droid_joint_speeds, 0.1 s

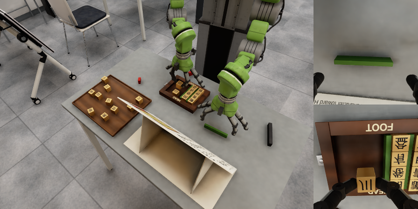R joints -33 -33 56 92 115 154 67, 331 -35 76, -1 0 -100, 16 99 0, 126, tips 18 -104 128, 18 104 128, -18 19 148, -18 -19 147. L joints 1 -5 31 90 112 158 18, 461 206 63, 0 0 -100, 4 100 0, 126, tips 18 99 131, 18 -103 128, -18 -67 147, -18 67 147. Torso joints 770. Base. Camera 986 284 782, -51 -38 -77, -53 85 -6

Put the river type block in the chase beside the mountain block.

[0.01, 0.12, -0.31, 0.10, 0.18, -0.21, 0.17, 0.00, 0.000, 0.000, 0.000, 0.000, 0.000, 0.000, 0.000, 0.000, 0.000, 0.000, 0.000, 0.000, 0.00, 0.00, 0.00, 0.00, 0.00, 0.00, 0.00, 0.00, 0.000, 0.000, 0.000, 0.000, 0.000, 0.000, 0.000, 0.000, 0.000, 0.000, 0.000, 0.000, 0.000, 0.000, 0.000, 0.00]
